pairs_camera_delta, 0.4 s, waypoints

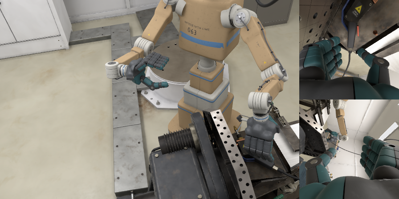R 60 -123 1320, 93 10 -35, -11 -85 -52, 86, tips 0 -58 181, 43 54 183, 14 54 183, -14 54 183, -43 54 183. L 520 223 1254, 29 82 49, 66 -55 52, 54, tips 0 42 180, 43 -38 183, 14 -38 183, -14 -38 183, -43 -38 183. Camera 2017, -11 -71 -69

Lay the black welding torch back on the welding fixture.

R: position x=+0 y=+0 z=+0 rotation rx=+0.0 ry=+0.1 rz=+0.1 grip=-1 thumb thumb_x=+0 thumb_y=+1 thumb_z=+0 index index_x=+0 index_y=+0 index_z=+0 middle middle_x=+0 middle_y=+0 middle_z=+0 ring ring_x=+0 ring_y=+0 ring_z=+0 little little_x=+0 little_y=+0 little_z=+0 | L: position x=-11 y=-52 z=-13 rotation rx=-12.0 ry=+0.7 rz=+2.0 grip=-1 thumb thumb_x=+0 thumb_y=-1 thumb_z=+0 index index_x=+0 index_y=-1 index_z=+0 middle middle_x=+0 middle_y=+0 middle_z=+0 ring ring_x=+0 ring_y=+0 ring_z=+0
